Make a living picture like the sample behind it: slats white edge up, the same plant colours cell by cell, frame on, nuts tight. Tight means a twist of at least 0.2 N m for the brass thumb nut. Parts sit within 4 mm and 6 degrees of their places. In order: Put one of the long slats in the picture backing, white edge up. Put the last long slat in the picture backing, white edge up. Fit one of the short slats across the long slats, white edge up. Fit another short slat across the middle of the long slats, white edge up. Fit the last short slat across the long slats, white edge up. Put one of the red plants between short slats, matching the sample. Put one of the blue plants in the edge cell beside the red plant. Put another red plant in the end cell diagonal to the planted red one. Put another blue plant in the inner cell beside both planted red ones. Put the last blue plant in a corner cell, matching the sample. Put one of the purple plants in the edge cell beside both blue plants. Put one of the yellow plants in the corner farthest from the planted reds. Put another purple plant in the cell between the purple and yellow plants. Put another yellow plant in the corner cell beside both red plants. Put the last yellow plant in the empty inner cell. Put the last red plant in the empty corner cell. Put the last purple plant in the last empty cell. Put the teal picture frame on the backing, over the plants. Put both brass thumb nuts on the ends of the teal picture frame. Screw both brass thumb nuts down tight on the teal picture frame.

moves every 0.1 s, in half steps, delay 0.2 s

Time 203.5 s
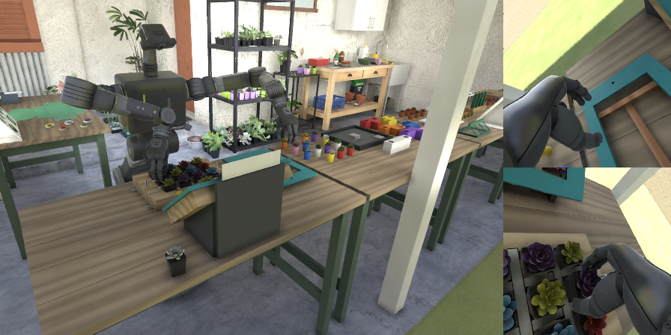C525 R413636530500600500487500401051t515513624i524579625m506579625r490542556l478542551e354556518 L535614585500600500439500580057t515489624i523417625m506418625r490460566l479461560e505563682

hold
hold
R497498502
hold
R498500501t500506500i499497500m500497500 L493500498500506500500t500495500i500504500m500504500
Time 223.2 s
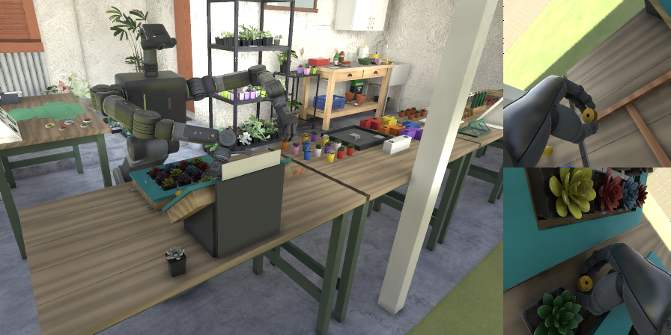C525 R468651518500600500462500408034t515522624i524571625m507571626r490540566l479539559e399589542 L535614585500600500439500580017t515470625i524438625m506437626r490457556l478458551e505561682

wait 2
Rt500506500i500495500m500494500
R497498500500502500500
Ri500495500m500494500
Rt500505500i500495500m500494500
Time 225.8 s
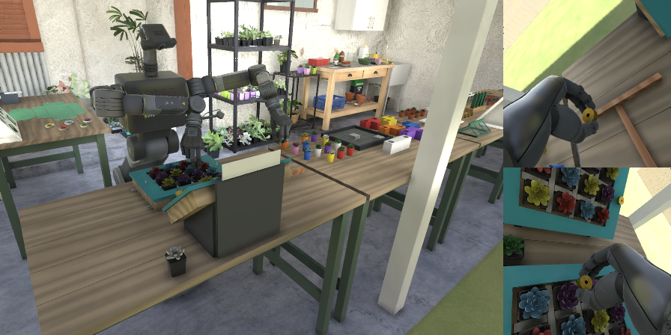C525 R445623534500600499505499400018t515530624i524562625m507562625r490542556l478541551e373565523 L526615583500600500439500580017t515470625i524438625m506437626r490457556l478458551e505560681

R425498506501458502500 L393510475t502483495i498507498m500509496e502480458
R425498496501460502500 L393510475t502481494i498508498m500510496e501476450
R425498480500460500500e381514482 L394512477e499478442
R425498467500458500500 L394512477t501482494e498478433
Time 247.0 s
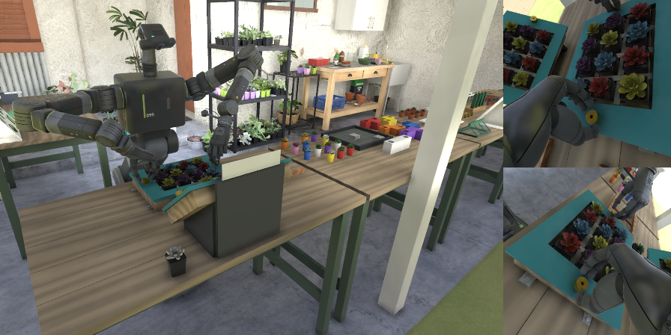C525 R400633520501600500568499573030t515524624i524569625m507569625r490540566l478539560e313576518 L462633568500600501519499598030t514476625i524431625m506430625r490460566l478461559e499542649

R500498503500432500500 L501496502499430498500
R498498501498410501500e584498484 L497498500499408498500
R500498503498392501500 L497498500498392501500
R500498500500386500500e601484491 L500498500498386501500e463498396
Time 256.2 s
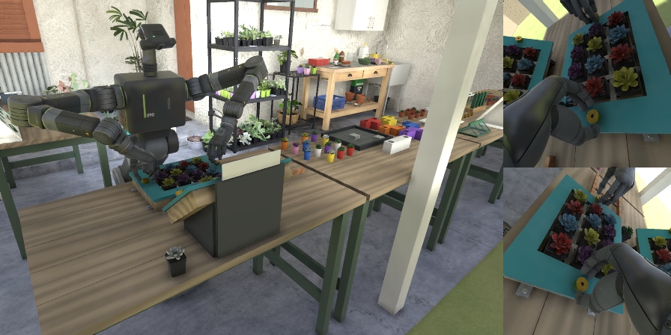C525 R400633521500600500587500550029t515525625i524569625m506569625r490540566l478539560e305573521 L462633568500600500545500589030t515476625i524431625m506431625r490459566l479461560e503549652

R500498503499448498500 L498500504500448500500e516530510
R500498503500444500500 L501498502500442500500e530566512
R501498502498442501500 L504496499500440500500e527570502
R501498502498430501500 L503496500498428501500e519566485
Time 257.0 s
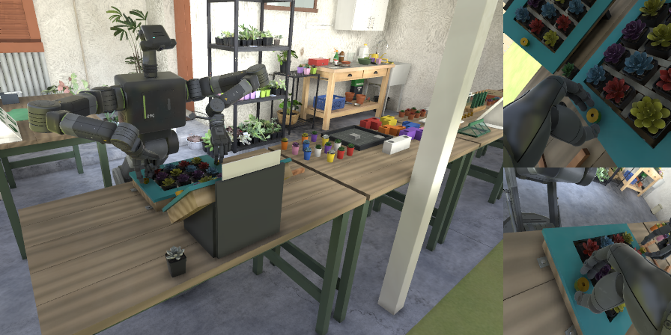C525 R400632521501600500506500600029t515525625i524569625m506569625r490540566l478539560e329575514 L462632568499600500451500587030t515476625i524431625m506431625r490459566l478461560e504558643

R500498500498382501500e588484501 L498498501502382499500e446488387
R500496500498384501500e577468507 L498498504502382499500e446494400
R500496503498384501500e566448512 L498498504502382499500e444498417
R498504504498408501500 L498506504503406500500e453490438
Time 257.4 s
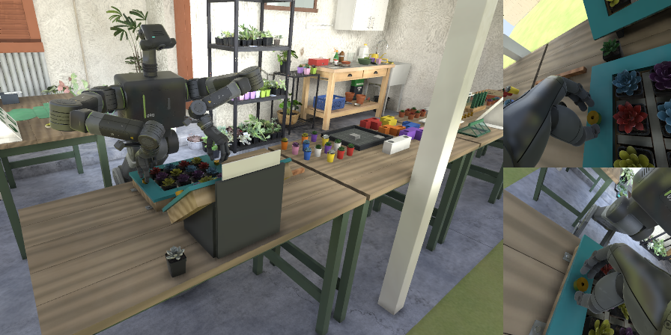C525 R400633520500600500432500573029t515525625i524569625m506569625r490540566l478539560e346572514 L463632567500600499403500525030t515476625i524431625m506431625r490459566l478461560e494557622

R500514503500452500500 L500516503500450500500
R498518501500486500500 L500518503500486500500
R498512501
R501502502
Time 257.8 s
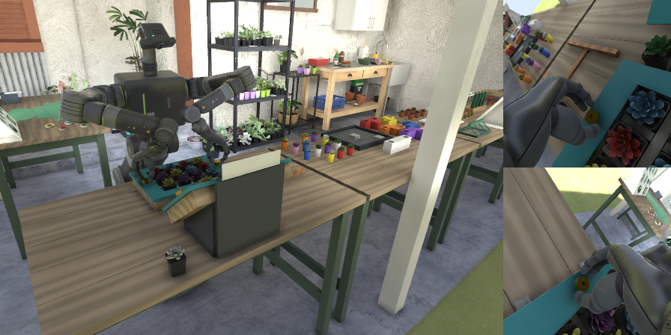C525 R399636521500600500408500539029t515525625i524569625m506569625r490540566l478539560e352567516 L462635568500600499402500482030t515476625i524431625m506431625r490459566l478461560e488557613

hold
hold
Rt500503500i500499500m500497500 L500498500t500496500i499503500m500503500
Rt500505500i500496500m500495500 L500500500t500494500i500505500m500505500
Rt500505500m500495500 Lt500494500i500505500m500505500
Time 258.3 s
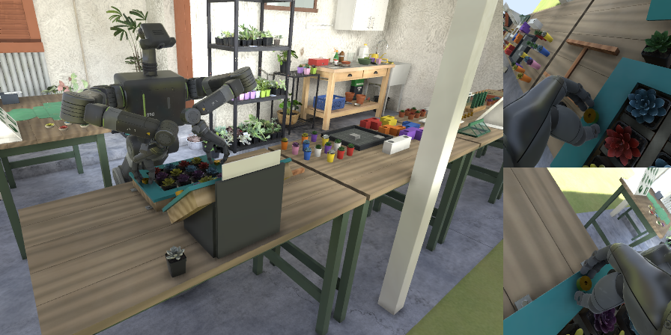C525 R400636521500600500408500539029t515525625i524569625m506569625r490540566l478539560e352568516 L462636568500600500402500483030t515476625i524431625m506431625r490459566l478461560e488557613

Rt500505500i500496500m500495500 Lt499494500i500505500m500505500
Rt500500499i500496501m500495500 Lt500500499i500505500m500505500
Rm500499500 Li500501500m500503500
Ri500495500 Lt500491498i499503499m500503499l500500499
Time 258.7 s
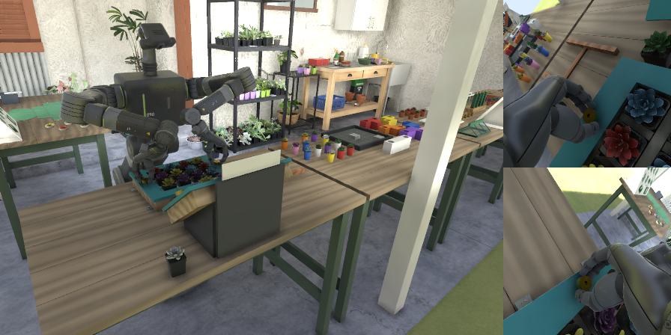C525 R400636520500600500408500539021t515528625i524565625m506564626r490540566l478539560e352568516 L462636568500600500402500483020t515472625i524437626m506436626r490459566l478461560e488557613

R501498502500508500500t500505499i500498499m500497499 L498498501500506500500t501483496i499505498m500505497r500500497l501500497
R501498502499544498500t501511498i499496498m500494498r500501498l501500498 L498498501500544500500t501479494i498508497m499507496
R501498502499586498500t501511498r500500497e467508493 L501498502500586500500r500500497l501499497e529478546
R498498501500610500500t501511497i499494498m499494497r500500497l501500497 L502498503499612498500m500508496r500500497l501499497
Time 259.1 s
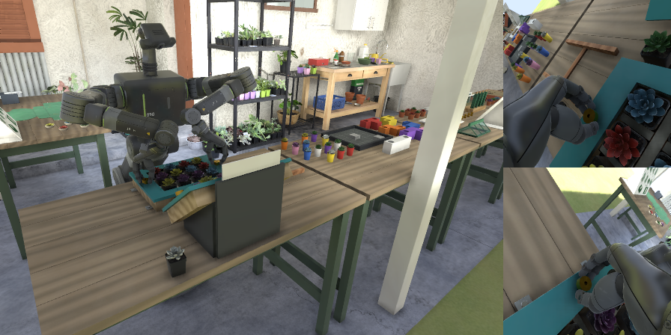C525 R400636521500600500410500543020t515528624i524563626m506563626r490540566l478539560e351568515 L462636567500600500401500486018t515470624i524438625m506437625r490459564l479461558e489556614

R498498501502614499500t502513497i499493498m499493497r500500497e435508493 L502496503499614498500m500508497
R498498501502618499500t503514496r500500497l501500498 L501496502500616500500r500500497l500500498e549490599
R500498503500618500500t503516496i499492498m500492497r500500497l500500498 L501498502500618500500r500500497l500500498
R500498503500616500500r500500497l500500498e403502506 L501498502500616500500e541500608
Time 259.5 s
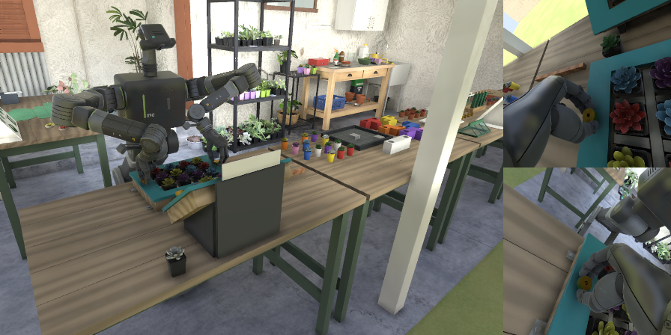C525 R400636520500600500453500588018t514529624i524562625m506562625r490540562l479539557e343570514 L462636568500600500413500549017t516470624i523438625m506438625r490459561l479460555e495554625

R498498501502612499500t503516495l500500498 L502498503498614501500t500482495i499509498r500499497l500499498
R498496501500596497500i498492497r500501497l500501498e413494516 L502498503498596501500e511482568
R498498501499578498500 L501498502498578501500
R500498503499568498500 L500498503500570500500t499483495i498510497r499499499l500499499e478446502
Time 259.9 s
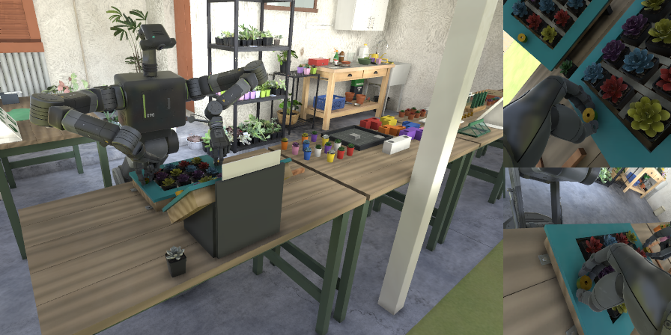C525 R400636521500600500532500595017t514530624i524562625m506562625r490540559l479540554e324570515 L462636568500600501475499597017t516469624i524437625m505438625r490459558l479460553e503553646

R500496503502560499500t503514496r500501499l500501498 L501498502500562500500
R498496501502550499500t502511497i499494498m500494498 L503498500497550500500e483466488
R498496501500542500500r500501499 L502498499497540500500e511518507
R500496503497540500500i498493498r499502499 L503498500498538501500
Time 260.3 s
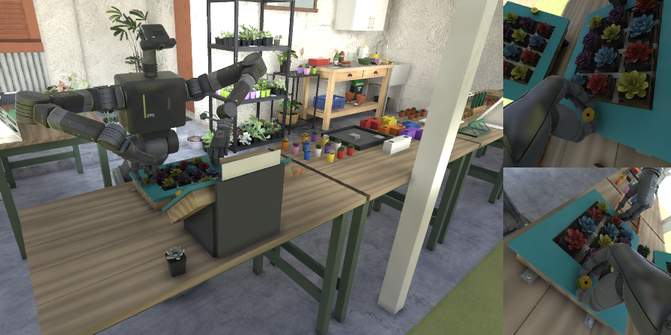C525 R400636520500600500577500564017t515530624i524562625m506562625r490541557l478541552e310569519 L462636568500600501530499595016t515469625i524438626m505437625r490458556l478459551e499543648

R500498503499538498500t502513497i498492498m500492497 L503498500500540500500e534578524
R500498503500538500500t502512497m500493497 L501498502500540500500e531586519
R498498501500546500500t503511497i499493498m500494497 L501498502500546500500e526590513
R498498501498556501500 L501498502500558500500e519592498
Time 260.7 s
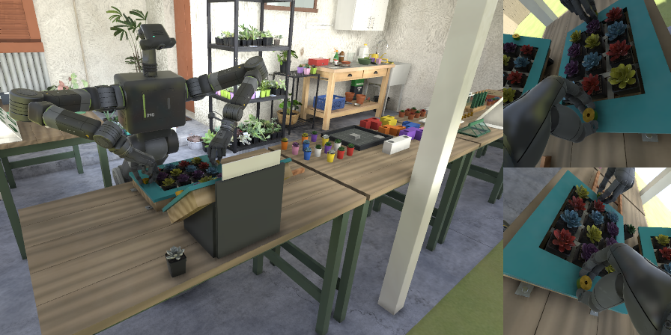C525 R400636520501600500591499541018t515530624i524563625m506562626r490543556l478541551e305568521 L462636568500600500554500584016t515469625i524438626m505438625r490458556l478459551e505556652

R497498502500564500500 L501496502500566500500e512584486
R498498504501566502500t502512497e485494507 L501498502500568500500
R498498504503568500500t502513496i498492497m499492497 L500498500500568500500
R498498504500570500500t502515496i498491497 L500496500500570500500
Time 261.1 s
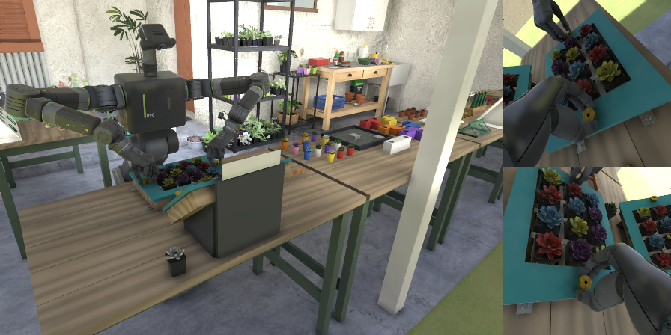C525 R400636520500600499600500503018t515530624i524563625m506562625r490543556l478541551e301565524 L462636568500600500582500557016t515469625i524438626m505437625r490458556l478459551e507571649

R498498504500572500500t503516495m500491496 L501498502500572500500
R500498503500580500500i498490497 L501498502499578498500
R498498501500590500500 L500498500499588498500e474510423
R500498503500600500500 L500498500502600499500
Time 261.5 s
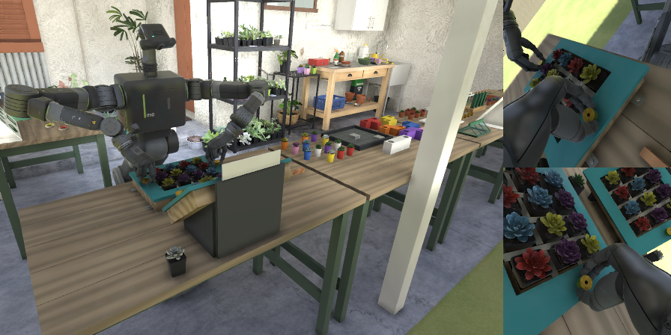C525 R400636521500600500590500456017t515531624i524563625m506562625r490543556l478541551e303566523 L462636568500600500599500512016t515469625i524438626m505437625r490458556l478459551e505576639

R500498503500608500500 L501498502502610499500e457496404
R500498503500614500500e624488470 L500498503502614499500e453486412
R500496503500618503500 L500496503500618497500t498483495r500499499
R500496503500618503500e628500484 L500496503500618497500e452482431
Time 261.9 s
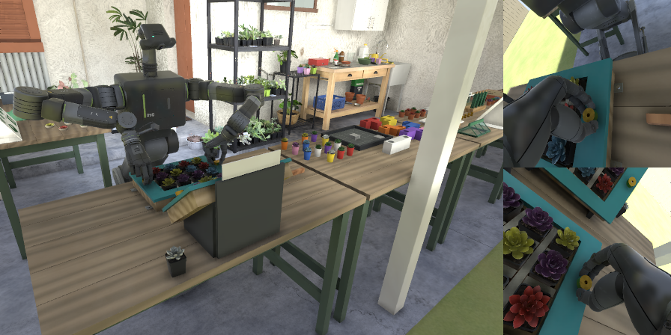C525 R400636520501600501549500413017t515530624i523563625m507562625r490543556l478541551e314566518 L462636568499600500589500454016t515469625i524438626m505437625r490458556l478459551e500576626

R500498503500618503500e613502494 L498498501500618497500e454466442
R500496503500596503500e589486503 L500496503502596499500
R500496503500556503500 L500496503502556499500
hold
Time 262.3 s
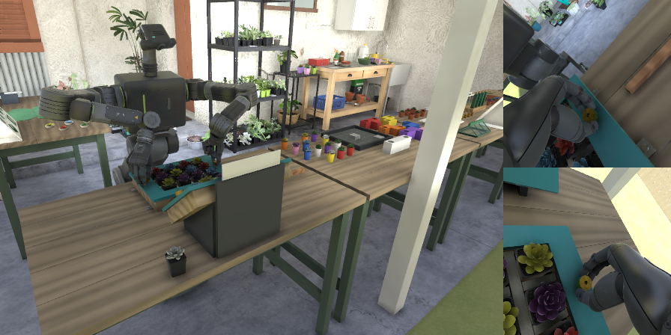C525 R400636520501600500463500407017t515530624i523563625m507561625r490543556l478541551e342564515 L462636567500600499519499402017t515469625i524438626m505437625r490457556l478459551e489570611

hold
hold
R500494503t502509498i499495499m500496499 L500494503t500490497i499505498m500504498
R500492503t500501500i500499500m500499500 L500492503t500499500i500501500m500501500
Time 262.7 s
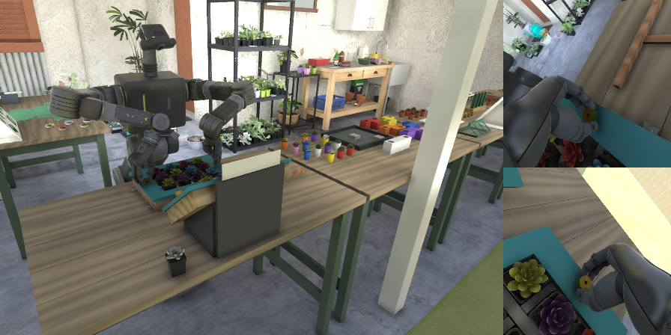C525 R400636520501600499449500414017t515530624i523562625m507561625r490543556l478541551e344563515 L462636567499600500504500400017t514470625i524438626m505437625r490457556l478459551e489570610

R500484503t500499500i500501500m500501500 L500484503t500501500i500499500m500499500e496484498
R500476503500492500500t500499500i500501500m500501500 L500476503499492498500t500501500i500498500m500499500e494470499
R500480503500456500500t500498499i500502499m500502499 L500480503499456498500t500502500i500498500m500498500e504472512
R500492503500414500500t500498499i500502499m500502499 L500492503500414500500t500502500i500497500m500497500e520494525
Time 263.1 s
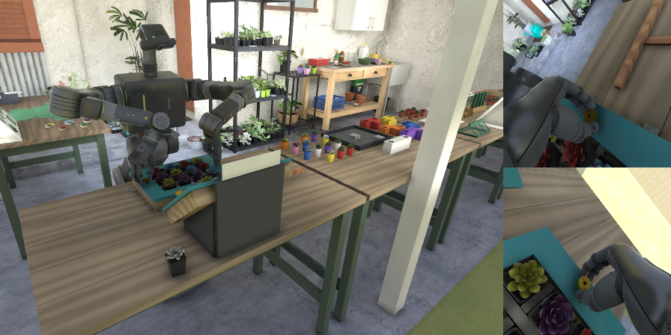C525 R400634520500600500450500413021t515528624i523564626m507563626r490543556l478541551e344562516 L462634568500600500505500400020t514472625i524436626m505436626r490457556l478459551e488567610

R500500503500390500500t500497500i500505500m500505500r500499502l500499501 L501500502500390500500t500505500i500495500m500495500r500502504l500500503e535506544
R500496503500386500500m500505500r500498504l500499503 L501498502498384501500m501496500r500501503l500501503
R498496504500384500500r501497505e374508521 L500498503498384501500r500502507l501502506
R498498504500384500500r500499506l501499506 L500498503498386501500r500501504
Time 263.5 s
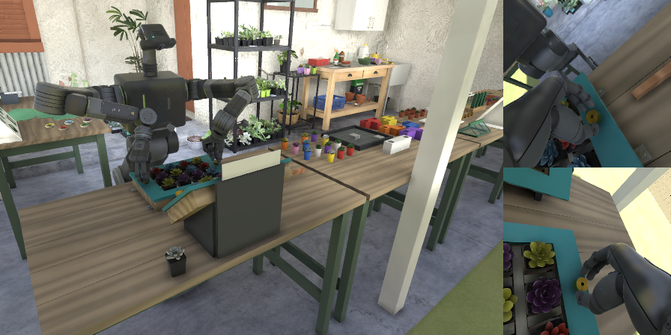C525 R400633520500600500505500400027t515525624i523568625m507567625r490542557l478541551e332561516 L462633567501600500559499419027t514475625i524433626m505432626r490458558l478459553e492566615

R500498503499392498500l501500504 L500498503498394501500t501500500l500500503
R498498501499402498500r500500504e417514531 L501498502498402501500r500500502l500500502
R498498501500412500500l500500502 L501498502498412501500r500500502l500500502
R500498500502420499500r500500502 L501496502498420501500r500500502
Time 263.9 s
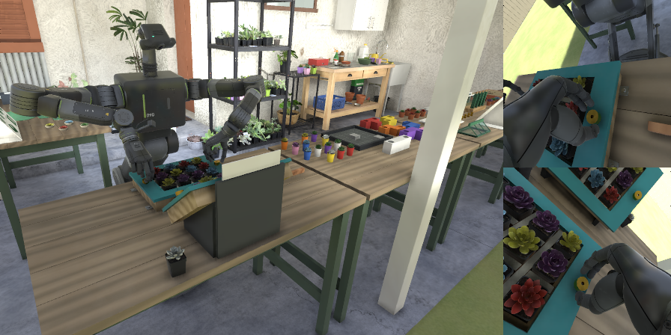C525 R400633521500600500573500432030t515525624i523569625m507569625r490541563l478540557e309563520 L462633568501600500599499483030t515476625i524431626m506431626r490460563l478460557e501567630

R500500500502428499500 L500500503498428501500r500500502e514484556
R500496497499432498500r500500501 L500498503498432501500
R499498498499432498500l501499501e498524497 L500498503500432500500
R500496500500430500500e504540492 L500496503500432500500e496456534
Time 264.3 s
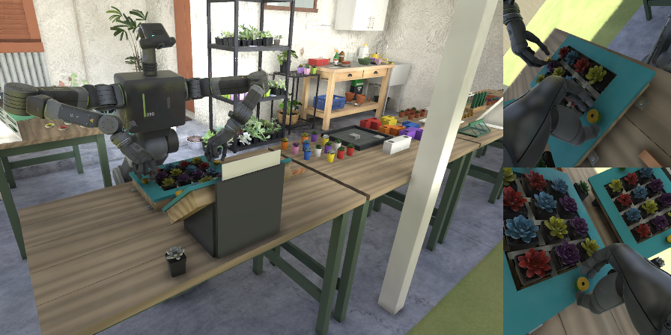C525 R400633521500600500599500486030t515525624i523569625m507569625r490540566l478540559e300564524 L462633568500600500591500542030t515476625i524431626m506431626r490460565l478461559e506563646

R498500504500430500500e513550487 L498496501500430500500
R501496504499440498500 L498496501498440501500
R500498503499452498500e521528488 L498498501498454501500
R500496503500460500500 L498498501500462500500
